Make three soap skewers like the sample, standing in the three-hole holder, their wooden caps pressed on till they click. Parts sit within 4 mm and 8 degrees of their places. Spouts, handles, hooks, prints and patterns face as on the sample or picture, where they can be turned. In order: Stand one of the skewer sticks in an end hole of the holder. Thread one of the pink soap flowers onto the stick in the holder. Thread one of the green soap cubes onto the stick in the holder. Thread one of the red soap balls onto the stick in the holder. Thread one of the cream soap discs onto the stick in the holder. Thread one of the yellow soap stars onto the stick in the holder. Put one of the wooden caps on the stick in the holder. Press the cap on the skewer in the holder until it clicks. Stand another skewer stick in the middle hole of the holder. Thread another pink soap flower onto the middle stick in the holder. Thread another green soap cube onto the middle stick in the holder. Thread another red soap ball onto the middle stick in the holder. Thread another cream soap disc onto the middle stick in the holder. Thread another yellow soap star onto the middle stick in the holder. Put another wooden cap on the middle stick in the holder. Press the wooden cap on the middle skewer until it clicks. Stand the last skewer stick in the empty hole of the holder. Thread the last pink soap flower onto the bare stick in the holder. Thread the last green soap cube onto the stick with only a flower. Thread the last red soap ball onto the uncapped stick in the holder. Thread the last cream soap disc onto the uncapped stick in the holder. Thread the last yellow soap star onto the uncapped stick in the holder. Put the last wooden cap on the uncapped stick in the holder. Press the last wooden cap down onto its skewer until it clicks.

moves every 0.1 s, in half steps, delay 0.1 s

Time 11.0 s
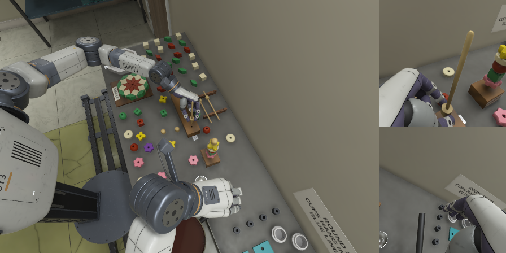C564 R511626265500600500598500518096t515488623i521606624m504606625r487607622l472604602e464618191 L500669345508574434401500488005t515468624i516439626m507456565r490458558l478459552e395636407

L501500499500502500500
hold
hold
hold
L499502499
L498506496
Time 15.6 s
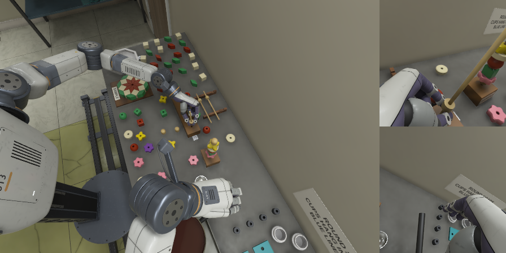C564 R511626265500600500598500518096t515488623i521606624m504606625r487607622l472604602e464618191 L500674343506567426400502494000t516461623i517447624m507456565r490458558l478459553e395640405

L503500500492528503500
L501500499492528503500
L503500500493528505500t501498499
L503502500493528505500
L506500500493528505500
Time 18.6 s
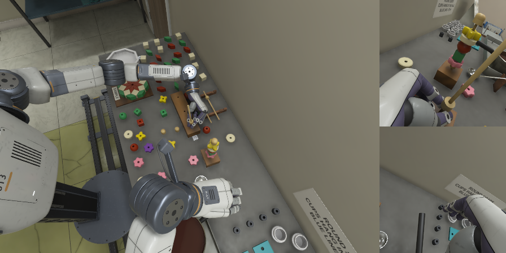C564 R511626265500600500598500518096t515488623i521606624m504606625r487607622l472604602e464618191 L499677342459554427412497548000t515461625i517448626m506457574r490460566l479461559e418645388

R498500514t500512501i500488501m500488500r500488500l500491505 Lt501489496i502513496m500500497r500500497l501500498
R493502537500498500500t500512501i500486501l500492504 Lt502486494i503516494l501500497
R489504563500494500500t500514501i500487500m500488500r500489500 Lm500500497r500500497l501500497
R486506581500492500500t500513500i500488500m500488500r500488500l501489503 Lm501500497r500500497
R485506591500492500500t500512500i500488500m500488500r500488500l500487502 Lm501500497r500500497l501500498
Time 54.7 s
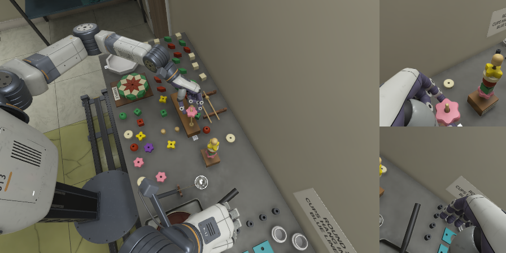C564 R509622250500600500593500537070t515505624i521589626m504590626r488590621l472592608e451595168 L500652344506583445400501491023t516481624i515429625m507456566r490458559l479460554e401622409

L499558501e494512500
L499558501
L497558503
L497554500
L497548500
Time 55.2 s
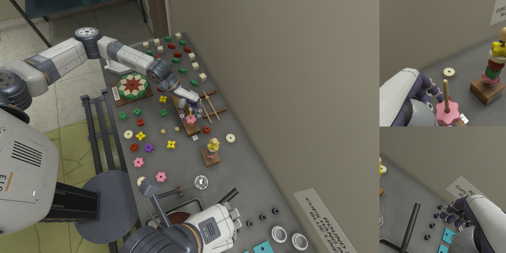C564 R509622250500600500593500537070t515505624i521589626m504590626r488590621l472592608e451595168 L499666344506583445400501491024t515482625i515430625m507456567r490458559l479460554e399626409

L499536501
hold
L501506499
L506502497
L508504497
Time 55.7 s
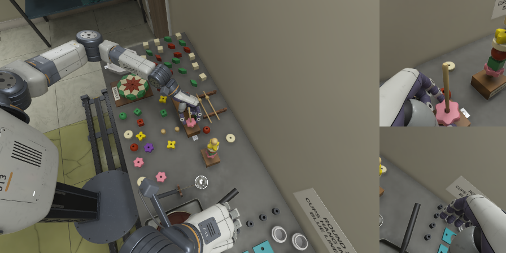C564 R509622250500600500593500537070t515505624i521589626m504590626r488590621l472592608e451595168 L499673344506583445400501490024t515482625i515430625m507456567r490458559l479460554e399629408

L507504498
L504504498
hold
hold
hold
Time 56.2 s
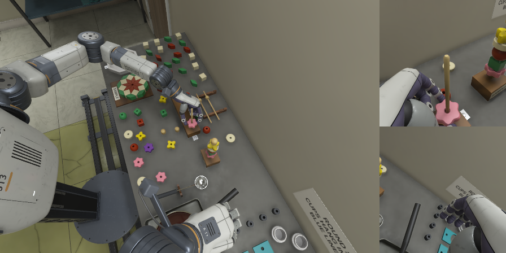C564 R509622250500600500593500537070t515505624i521589626m504590626r488590621l472592608e451595168 L501673343506583445400501491024t515482625i515430625m507456567r490458559l479460554e400630407

Lt500497500i501503500
L500502500t500499500i500501500
Lt500502500i500498500
L500500503t500504500i500496500
L498492514t500508500i500490500m500500502r500501502l500500501
L494484530500498500500t500505500i500492500m500501505r500500502
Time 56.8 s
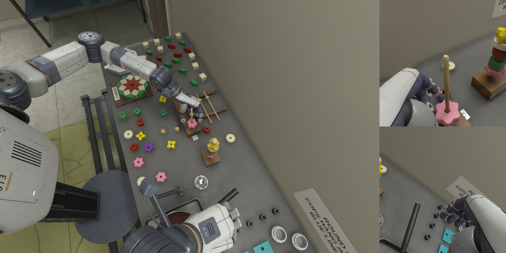C564 R509622250500600500593500537070t515505624i521589626m504590626r488590621l472592608e451595168 L500674343506583445400501491026t515483625i515428626m507456567r490458559l479460554e400630407

L485480543501496501500t500501500m500501505r500500502l500500502
L470484548503492503500m500500505r500500502
L444498544506484503500r500500502l500500502
L420514535509476502500r500500502
L407524532510472504500r500500502l500500502
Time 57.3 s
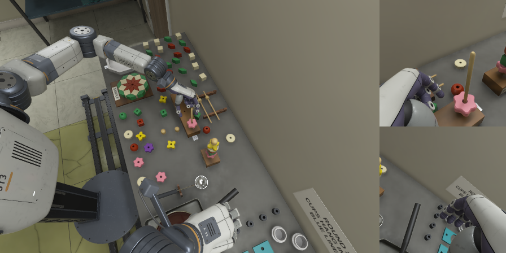C564 R509622250500600500593500537070t515505624i521589626m504590626r488590621l472592608e451595168 L494671353509585448401500484034t515487625i515419626m507456573r490459563l478460556e391626412

L407526532512472505500
L410526531512474505500r500501501
L417524530510474504500r500501501
L435520525507480504500l501501501
L456514516504486504500r500501501
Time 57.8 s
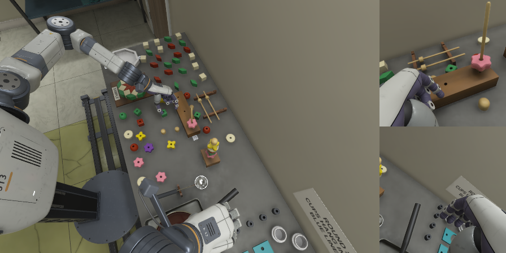C564 R509622250500600500593500537070t515505624i521589626m504590626r488590621l472592608e451595168 L472677362518589459408500461034t515487625i515419626m507456574r490459565l478460558e371620416

L478508510
L492504503501498501500
L500500500
hold
hold
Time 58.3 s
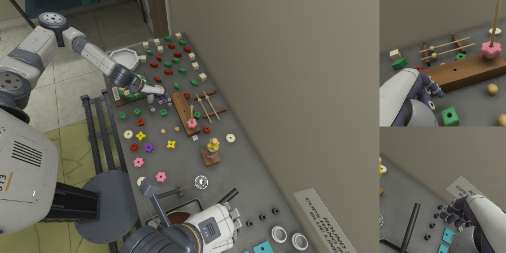C564 R509622250500600500593500537070t515505624i521589626m504590626r488590621l472592608e451595168 L466679364519591462410500455034t515487625i515419626m507456574r490460566l479461559e367618417

hold
L500514500t499495500i500505500
L500526500
L500532500t500495500i500505500
L500530500t500495500i500506500
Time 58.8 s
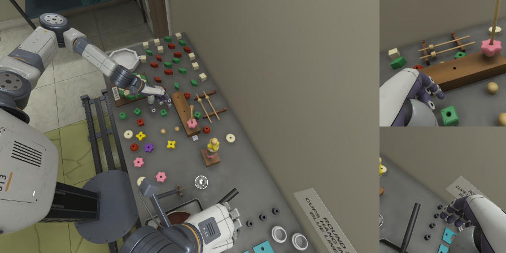C564 R509622250500600500593500537070t515505624i521589626m504590626r488590621l472592608e451595168 L466681364519591462410500456029t515484625i515423626m507456574r490460566l479461559e367619417

L500526500t500496500i500506500
L500520500t500495500i500506500
Lt500495500i500507500
L500504500t500494500i500507500
Lt500494500i500507500
